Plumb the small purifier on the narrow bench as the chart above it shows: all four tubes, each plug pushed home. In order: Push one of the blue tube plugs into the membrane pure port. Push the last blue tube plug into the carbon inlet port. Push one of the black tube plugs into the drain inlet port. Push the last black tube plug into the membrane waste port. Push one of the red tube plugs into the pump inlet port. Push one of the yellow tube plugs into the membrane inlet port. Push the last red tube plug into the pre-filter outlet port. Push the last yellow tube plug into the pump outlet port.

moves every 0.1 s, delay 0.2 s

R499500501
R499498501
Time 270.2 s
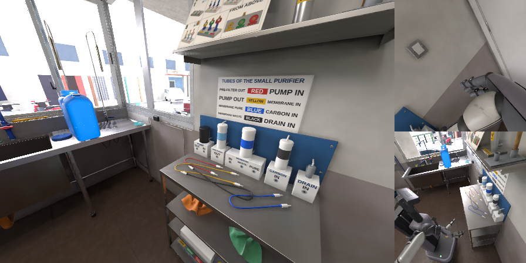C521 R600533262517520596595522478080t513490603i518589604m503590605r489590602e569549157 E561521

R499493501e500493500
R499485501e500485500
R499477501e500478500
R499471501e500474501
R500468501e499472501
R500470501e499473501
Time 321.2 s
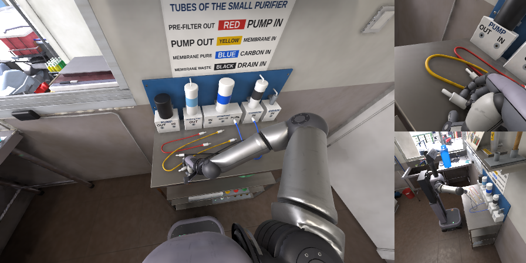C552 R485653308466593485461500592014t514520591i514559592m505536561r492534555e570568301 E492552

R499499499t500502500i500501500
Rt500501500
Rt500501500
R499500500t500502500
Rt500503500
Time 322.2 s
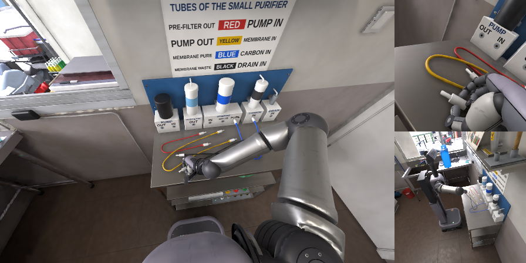C552 R485653308466593485461501592005t515528591i515557592m505536562r492534555e570568301 E492552

Rt500500498i500495498m500500499
Rt501507495i502489495m500500498r500500498
Rt499500500i500497500m500501500r500500501
Rt500499500i500499500m500500501r500500501
Rt501506497i501494497m500500499r500500499
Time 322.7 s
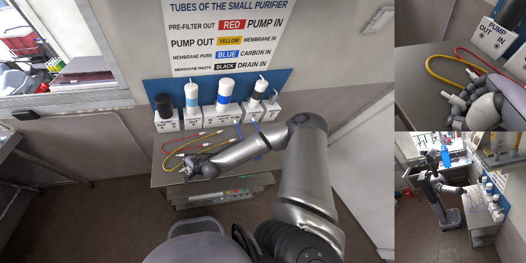C552 R485653308466593485461501592002t515530589i515552590m505536561r492534554e570568301 E492552

Rt502513492i503487492m500500497
Rt502515491i503486492m500500497
Rt502516491i502485492m500500497r500500498
Rm500500497r500500498
Rr500500498
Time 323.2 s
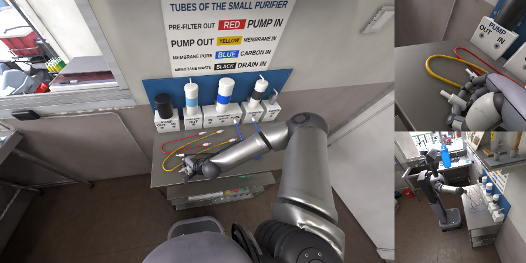C552 R485653308466593485461501592001t515530589i515551590m505537559r492534553e570568301 E492552

Rm500500497r500500498
hold
Rm500500498r500500498
R499497500
R499493501500502499500m500501498r500501498
R500485504500504498500
R501477508500507497500
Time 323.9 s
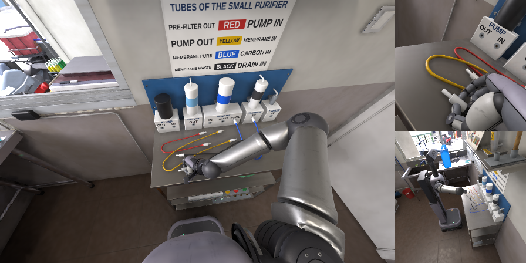C552 R485652308466593485461501592001t516531589i515551591m505537554r492534550e570567301 E492552

R507470514500511497500r500501498
R516467522500515496500
R527470528500518495500
R537478529500519495500e520478481
R543487527500519495500e525488480
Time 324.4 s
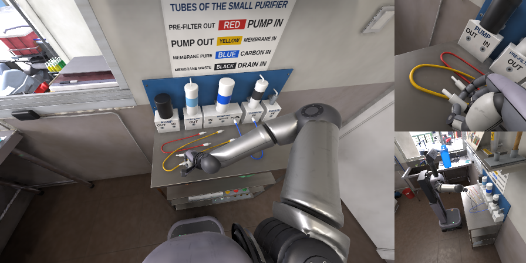C552 R488643313467594489473502596001t516531589i515551591m505538553r491535547e570558299 E492552

R548493524500518495500e528495478
R550497521500518496500
R552498518500518496500
R553499515501519497500
R553499512501519496500
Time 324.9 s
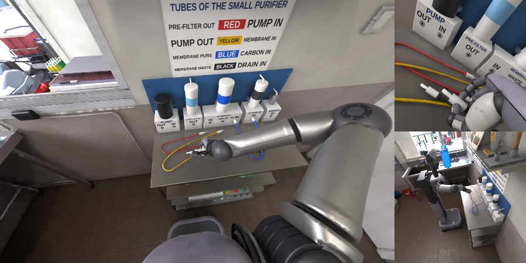C552 R507636325472596497501503600001t516531589i515551591m505538553r491536547e581552290 E492552

R553499510501519497500e529510471
R554499508501518497500e528514469
R555499507501519498500e528518466
R555499506501519498500e527521464
R555499506502519498500
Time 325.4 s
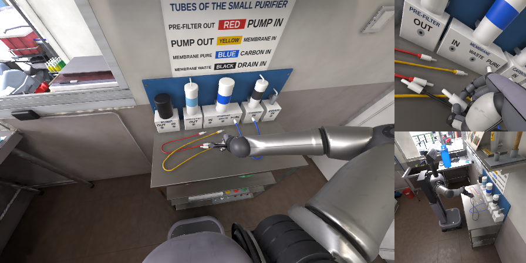C552 R531636331476597506529502596001t516531589i515551591m505538553r491536547e593555278 E492552

R555498506502519498500
R554499506502518499500e520552457
R553499507502518499500e515561458
R553500509502518500500e508558462
R554500511502519500500e502542473
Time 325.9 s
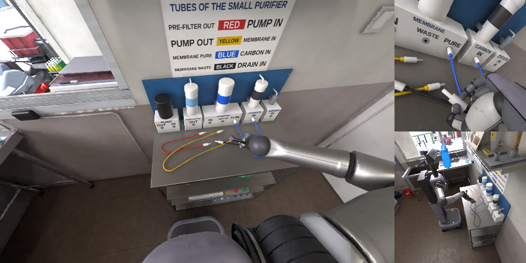C552 R558636335481597515557498582001t516531589i515551591m505538553r491536547e606575256 E492552

R554499512503519500500e499527482
R553499514503519500500e499515490
R553499515503519500500e499507497
R553499516503518501500
R552499517503518501500
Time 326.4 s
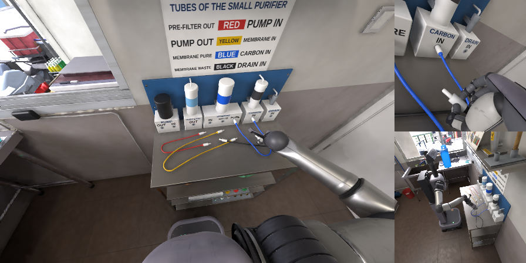C552 R582636340486596523578497563001t516531589i515551591m505538553r491536547e606587248 E492552

R552498517504518502500
R552499518504518502500e501473517
R551500519504518502500
R547502524504518502500e493445538
R538504532504518502500e481444555
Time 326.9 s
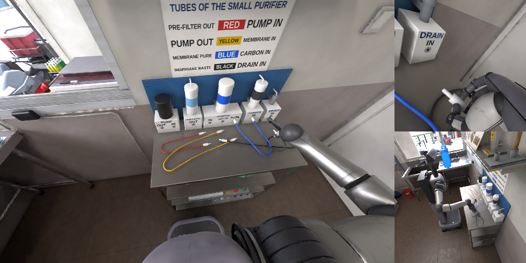C552 R606636348490595531592497539001t516531589i515551591m505538553r491536547e606579253 E492552

R521508542504515502500
R501513549503511502500
R487515548502507501500
R481515541501504501500
R482512531
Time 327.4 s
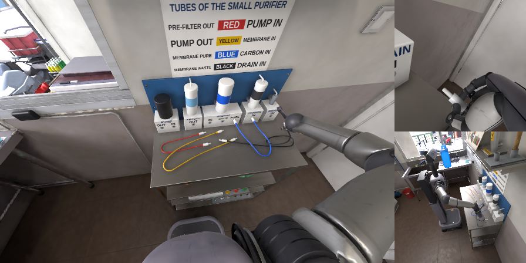C552 R618639362494593537598499518001t516531589i515551591m505538553r491536547e597563274 E492552

R487508520501501500500
R492503511
R496500504
R498499501
hold
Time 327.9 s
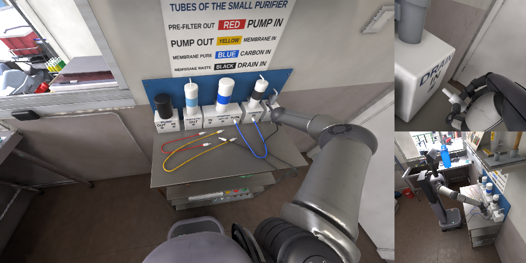C552 R612644375495592539599500514001t516531589i515551591m505538553r491536547e585566290 E492552

hold
hold
hold
hold
R500498498
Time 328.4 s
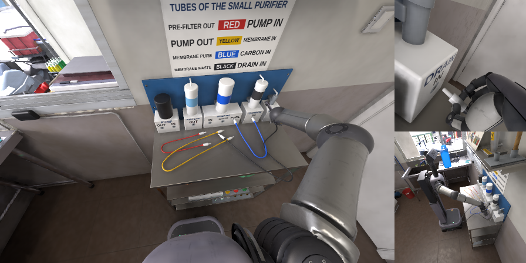C552 R612644376495592539599500514001t516531589i515551591m505538553r491536547e585566290 E492552

hold
hold
hold
Rt500515491r500501500
hold
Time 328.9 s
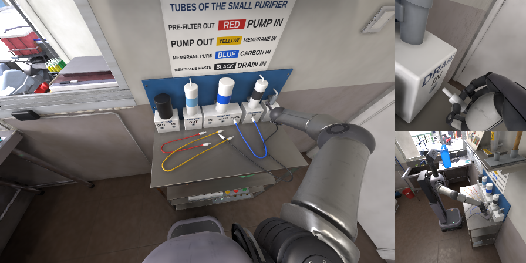C552 R612644375495592539599500514001t516531589i515551591m505538553r491536547e586566290 E492552

hold
hold
hold
hold
hold
